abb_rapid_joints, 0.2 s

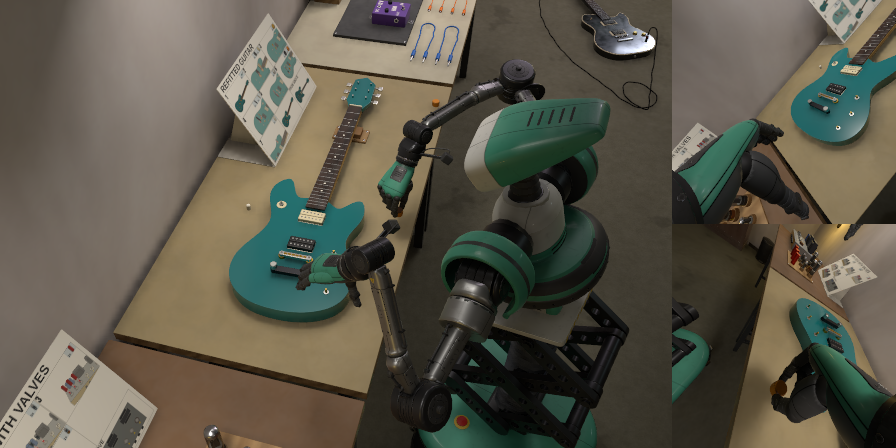R joints 117 49 -100 120 109 -51 -23, 422 -23 65, 0 -1 -100, 4 100 -1, 9, tips 15 28 124, 15 61 126, 6 44 65, -10 42 57, -21 41 52. L joints 0 70 73 128 92 -113 20, 337 415 258, 0 0 -100, -100 0 0, 96, tips 15 12 123, 21 -106 124, 4 -106 125, -13 -107 122, -28 -104 102. Torso joints 144. Base. Camera -168 1114 1400, 39 -55 -74, -83 -55 -3
T_ROB_R: MoveAbsJ [116.8,49.2,-100.3,120.4,108.8,-50.6,-22.7], vmax, fine, tool0;
T_ROB_R: g_MoveTo 9.4;
T_ROB_R: Set_thumb [14.9,28.3,124.0];
T_ROB_R: Set_index [15.3,61.5,125.5];
T_ROB_R: Set_middle [6.5,44.1,64.5];
T_ROB_R: Set_ring [-9.7,41.6,57.0];
T_ROB_R: Set_little [-21.5,40.8,51.7];
T_ROB_L: MoveAbsJ [0.1,69.7,72.8,127.7,91.7,-112.6,19.7], vmax, fine, tool0;
T_ROB_L: g_MoveTo 96.0;
T_ROB_L: Set_thumb [15.0,12.0,123.1];
T_ROB_L: Set_index [21.1,-105.7,124.2];
T_ROB_L: Set_middle [4.0,-106.2,125.3];
T_ROB_L: Set_ring [-12.5,-106.9,121.5];
T_ROB_L: Set_little [-28.2,-104.4,102.2];
Set_torso [144.2];
Set_base [0.0,0.0,0.0];

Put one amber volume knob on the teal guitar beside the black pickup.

T_ROB_R: MoveAbsJ [122.8,44.5,-97.7,117.1,112.1,-53.2,-15.1], vmax, fine, tool0;
T_ROB_R: g_MoveTo 0.0;
T_ROB_R: Set_thumb [16.0,37.4,121.8];
T_ROB_R: Set_index [16.3,53.4,122.9];
T_ROB_R: Set_middle [6.4,44.0,63.3];
T_ROB_R: Set_ring [-10.5,42.2,56.6];
T_ROB_R: Set_little [-21.2,40.9,51.4];
T_ROB_L: MoveAbsJ [-0.1,69.5,72.6,127.7,91.4,-112.3,19.5], vmax, fine, tool0;
Set_torso [145.1];
Set_base [-0.2,0.0,0.0];
